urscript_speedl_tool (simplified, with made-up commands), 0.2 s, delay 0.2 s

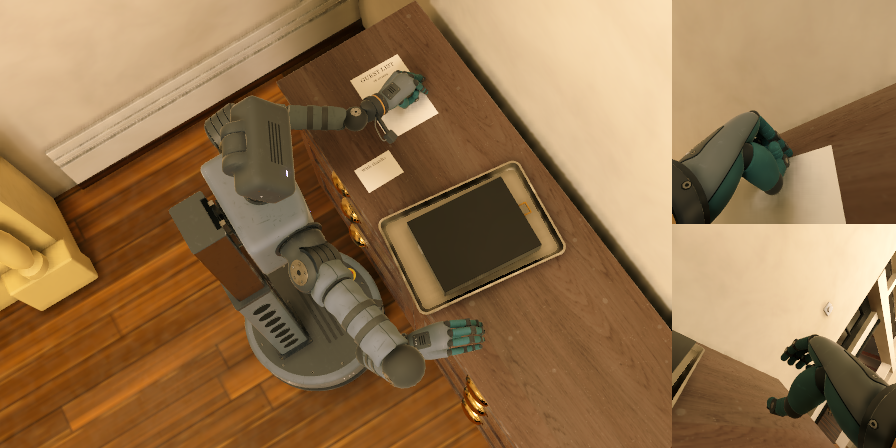R 74 1825 371, 78 62 12, 61 -79 10, 62, tips 14 9 124, 21 85 125, 4 86 126, -12 86 121, -27 87 110. L 0 1951 1040, 56 76 32, -54 63 -56, 0, tips 21 -44 80, 18 -47 124, 6 -44 74, -10 -40 66, -22 -39 60. Camera 1963, -11 94 33, 99 12 0

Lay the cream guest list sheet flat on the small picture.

right: speedl(in_tool([0.000, 0.000, 0.000, 0.00, 0.00, 0.00]), a=5)
right: rq_move(90)
right: set_thumb([0.000, 0.000, 0.000])
right: set_index([0.000, 0.000, 0.000])
right: set_middle([0.000, 0.000, 0.000])
right: set_ring([0.000, 0.000, 0.000])
right: set_little([0.000, 0.000, 0.000])
left: speedl(in_tool([-0.005, 0.011, 0.002, 0.00, 0.00, 0.00]), a=5)
left: rq_move(255)
left: set_thumb([0.000, 0.000, 0.000])
left: set_index([0.000, 0.000, 0.000])
left: set_middle([0.000, 0.000, 0.000])
left: set_ring([0.000, 0.000, 0.000])
left: set_little([0.000, 0.000, 0.000])
